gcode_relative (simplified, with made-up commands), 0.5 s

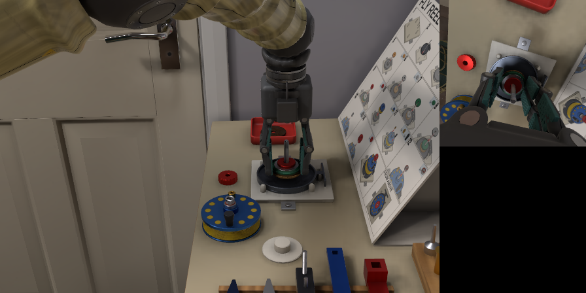R 810 104 47, 0 0 -100, 96 -30 0, 47. Camera 522 -711 548, 18 86 -48, 97 -24 -6

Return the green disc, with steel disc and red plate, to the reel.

G91 G1 X0.6 Y0.3 Z0.2 A0.0 B0.0 C0.0 S62.1
